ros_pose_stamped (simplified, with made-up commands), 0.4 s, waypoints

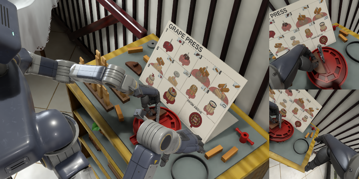R 390 -358 243, 0 0 -100, 100 0 0, 96, tips 15 -12 123, 21 106 124, 4 106 125, -13 107 122, -28 104 102. L 488 -105 111, 0 -34 -94, -100 0 0, 0, tips 16 -36 125, 16 -59 125, 7 -44 65, -10 -43 58, -22 -41 53. Base. Camera -27 -725 1143, 38 55 -75, 82 -57 0
right_pose: {position: {x: 0.3898, y: -0.3581, z: 0.2434}, orientation: {x: -0.707, y: -0.707, z: 0.000, w: 0.001}}
right_gripper: {position: 0.0960}
right_thumb: {thumb_x: 0.0149, thumb_y: -0.0120, thumb_z: 0.1231}
right_index: {index_x: 0.0211, index_y: 0.1056, index_z: 0.1242}
right_middle: {middle_x: 0.0039, middle_y: 0.1063, middle_z: 0.1253}
right_ring: {ring_x: -0.0125, ring_y: 0.1067, ring_z: 0.1216}
right_little: {little_x: -0.0281, little_y: 0.1044, little_z: 0.1022}
left_pose: {position: {x: 0.4883, y: -0.1055, z: 0.1112}, orientation: {x: 0.697, y: -0.696, z: 0.121, w: 0.121}}
left_gripper: {position: 0.0001}
left_thumb: {thumb_x: 0.0156, thumb_y: -0.0365, thumb_z: 0.1247}
left_index: {index_x: 0.0160, index_y: -0.0590, index_z: 0.1251}
left_middle: {middle_x: 0.0065, middle_y: -0.0443, middle_z: 0.0649}
left_ring: {ring_x: -0.0103, ring_y: -0.0426, ring_z: 0.0577}
left_little: {little_x: -0.0217, little_y: -0.0408, little_z: 0.0526}
base: {forward: 0.0000, left: 0.0000, turn_left: 0.000}

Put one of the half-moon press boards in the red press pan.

right_pose: {position: {x: 0.3897, y: -0.3582, z: 0.2434}, orientation: {x: -0.707, y: -0.707, z: 0.001, w: 0.001}}
left_pose: {position: {x: 0.4860, y: -0.1074, z: 0.0995}, orientation: {x: 0.697, y: -0.695, z: 0.121, w: 0.125}}
left_gripper: {position: 0.0000}
left_thumb: {thumb_x: 0.0165, thumb_y: -0.0431, thumb_z: 0.1225}
left_index: {index_x: 0.0168, index_y: -0.0523, index_z: 0.1234}
left_middle: {middle_x: 0.0065, middle_y: -0.0443, middle_z: 0.0651}
left_ring: {ring_x: -0.0104, ring_y: -0.0428, ring_z: 0.0569}
left_little: {little_x: -0.0212, little_y: -0.0407, little_z: 0.0529}
base: {forward: -0.0002, left: 0.0000, turn_left: 0.000}
